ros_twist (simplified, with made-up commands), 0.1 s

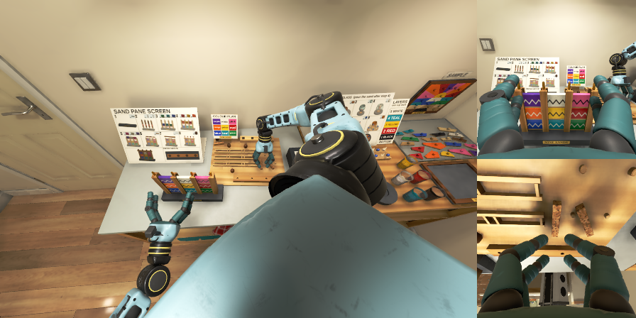R 304 -481 57, -28 29 -91, -72 -69 1, 23, tips 18 -20 131, 19 20 131, -19 19 131, -19 -19 131. L 398 -54 249, 65 -75 8, -75 -66 0, 110, tips 19 63 131, 19 -63 131, -19 -63 131, -19 63 131. Base. Head -49 55. Camera 100 -56 761, 38 -42 -82, -75 -66 0

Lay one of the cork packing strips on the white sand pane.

right_twist: {linear: {x: -0.002, y: 0.021, z: -0.010}, angular: {x: 0.07, y: -0.06, z: -0.26}}
right_gripper: {position: 0.020}
right_thumb: {thumb_x: 0.000, thumb_y: 0.014, thumb_z: 0.000}
right_index: {index_x: 0.000, index_y: -0.038, index_z: -0.010}
right_middle: {middle_x: 0.000, middle_y: -0.035, middle_z: 0.000}
right_ring: {ring_x: 0.000, ring_y: 0.035, ring_z: 0.000}
left_twist: {linear: {x: 0.000, y: 0.000, z: 0.000}, angular: {x: 0.00, y: 0.00, z: 0.00}}
left_gripper: {position: 0.110}
left_thumb: {thumb_x: 0.000, thumb_y: 0.000, thumb_z: 0.000}
left_index: {index_x: 0.000, index_y: 0.000, index_z: 0.000}
left_middle: {middle_x: 0.000, middle_y: 0.000, middle_z: 0.000}
left_ring: {ring_x: 0.000, ring_y: 0.000, ring_z: 0.000}
cmd_vel: {linear: {x: 0.000, y: 0.000}, angular: {z: 0.00}}
head: {pan: 0.00, tilt: 0.00}
